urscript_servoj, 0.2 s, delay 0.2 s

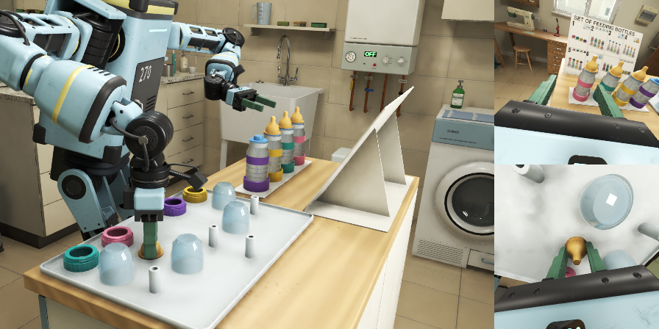R joints 78 98 -92 102 87 -64 -10, 280 -598 21, -1 -1 -100, 25 -97 1, 35. L joints 99 48 -125 138 -28 -69 -70, 437 117 162, 89 -42 -18, -43 -90 -1, 74. Torso joints 498. Base. Camera 509 -1300 416, -8 95 -31, 99 10 5
servoj([1.3553, 1.7117, -1.6000, 1.7750, 1.5247, -1.1227, -0.1818]) # right
rq_move(174) # right
servoj([1.7340, 0.8409, -2.1883, 2.4130, -0.4921, -1.2082, -1.2255]) # left
rq_move(83) # left
set_torso([0.498])
set_base([0.000, 0.000, 0.0000])

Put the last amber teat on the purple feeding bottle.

servoj([1.3666, 1.7245, -1.5688, 1.8050, 1.5246, -1.1649, -0.1648]) # right
rq_move(254) # right
set_base([0.000, 0.000, 0.0003])
